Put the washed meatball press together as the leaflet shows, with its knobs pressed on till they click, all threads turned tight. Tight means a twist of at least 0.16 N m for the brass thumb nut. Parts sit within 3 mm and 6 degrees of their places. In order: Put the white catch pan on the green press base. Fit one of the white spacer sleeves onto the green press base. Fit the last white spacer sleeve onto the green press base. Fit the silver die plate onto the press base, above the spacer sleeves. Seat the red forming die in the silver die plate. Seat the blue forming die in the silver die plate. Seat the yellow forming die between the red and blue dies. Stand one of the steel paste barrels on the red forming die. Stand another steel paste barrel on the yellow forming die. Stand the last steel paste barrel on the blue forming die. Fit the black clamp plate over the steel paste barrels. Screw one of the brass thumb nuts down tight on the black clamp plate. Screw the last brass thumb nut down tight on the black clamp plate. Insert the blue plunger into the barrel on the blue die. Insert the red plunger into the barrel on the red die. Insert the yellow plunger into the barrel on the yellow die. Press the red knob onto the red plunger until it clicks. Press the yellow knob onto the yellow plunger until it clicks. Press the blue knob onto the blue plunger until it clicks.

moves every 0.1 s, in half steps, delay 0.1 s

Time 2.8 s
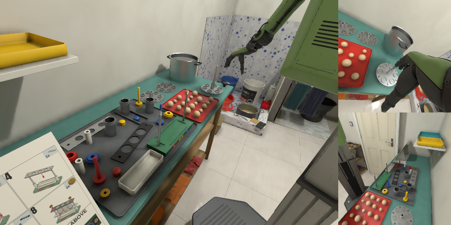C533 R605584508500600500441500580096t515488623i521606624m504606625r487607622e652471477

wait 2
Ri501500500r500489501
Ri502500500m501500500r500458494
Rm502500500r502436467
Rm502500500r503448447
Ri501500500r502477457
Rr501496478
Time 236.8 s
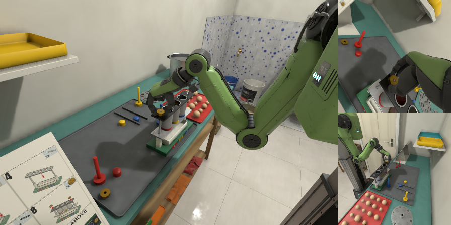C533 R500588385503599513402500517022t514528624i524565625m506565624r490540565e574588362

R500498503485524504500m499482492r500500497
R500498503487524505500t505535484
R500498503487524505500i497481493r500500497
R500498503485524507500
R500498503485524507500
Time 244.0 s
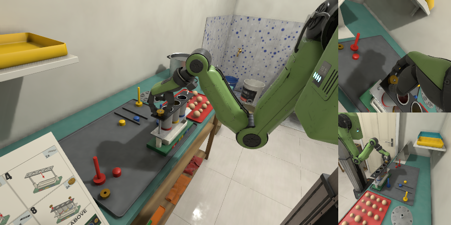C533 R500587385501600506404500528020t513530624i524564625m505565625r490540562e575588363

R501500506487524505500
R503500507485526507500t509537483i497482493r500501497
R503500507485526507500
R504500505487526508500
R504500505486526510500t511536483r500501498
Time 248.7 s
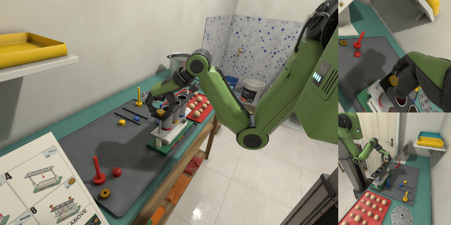C533 R500587385502599515401499514036t514521624i524572625m506572625r490540566e575588362

hold
hold
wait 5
R500502500t501504500i500495500m500496500
hold
Ri500495500m500496500
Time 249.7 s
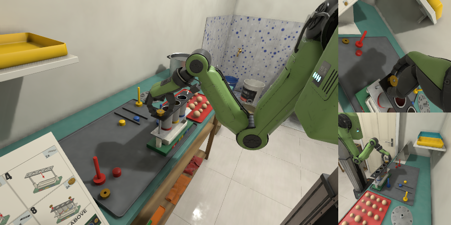C533 R500588385502599516401500512035t514522624i524572625m506571625r490540566e575588362

Rt500503501i500495500m500496501
Rt500503500i500495500m500496500
Rt500504500i500495500m500496500
Rt500499500i500500499
Rt501515497i499492498m500494498r500500499
Rt503529490i498486495m500487494r500500497
Rt505539483i497480493m499482492
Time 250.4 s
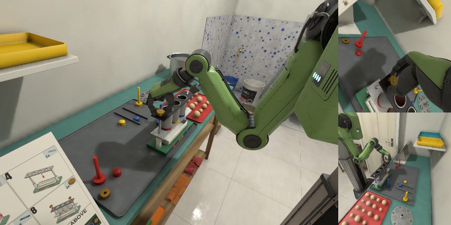C533 R500588385502599516401500512024t515526625i524565625m506565625r490540566e575588362

Rt504531488i497484495m499486494r500500497
Rt503526490i497486495m499488495r500500497
hold
Rt505530488i498484494m500486494r500500497
R500500500497506500500t504526490i498486495m500488495r500501497
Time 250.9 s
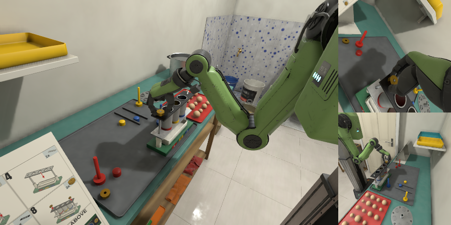C533 R500588385502599516401500512021t514528624i523564625m506564625r490540561e575588362

R502498501492514501500
R500498503486522502500t505528489i498485495r500501498
R500498503485524504500t506531487i498483494m499485493r500501498
R500498503485526504500t508535485i498482493m499483492
R502498504485526504500t509537484i497482493m499482492r500501499
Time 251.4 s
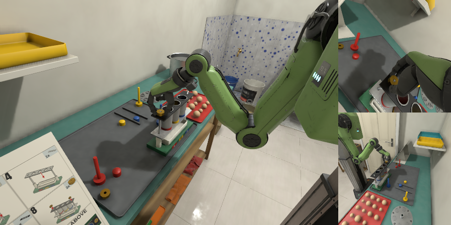C533 R500588385501600507404499527021t512528624i524564625m506565625r490542557e575588363

R502498504485524504500
R502500504487524505500
R502500504485526507500
R502498504487526508500
R502498504487524508500
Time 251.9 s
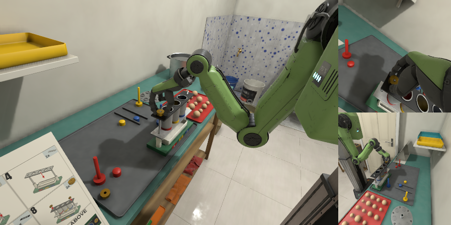C533 R500588385497600494412500547019t511529624i525563625m504564625r490543556e576588365

R502500504486524510500t511536484i496482493
R502500504489520509500
Rt514536483
R502500504497504500500
hold
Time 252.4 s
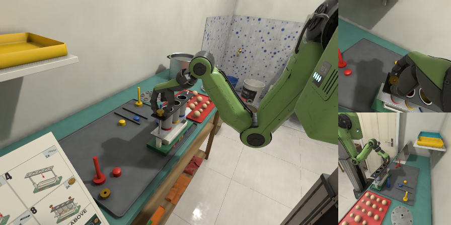C533 R500588385489599486420499560019t509530623i524563625m504565625r490543556e579589365

Rt515535484m501481491
hold
hold
Rt515536483i496481492
hold
hold
Rt516536483
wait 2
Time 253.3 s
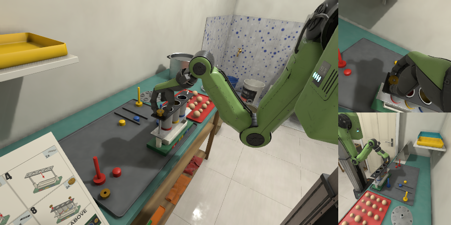C533 R500588385490599486420500560020t512529624i524563625m507565625r490543556e579589366

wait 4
R502498501500502500500
hold
Rt514536482i496480492
hold
hold
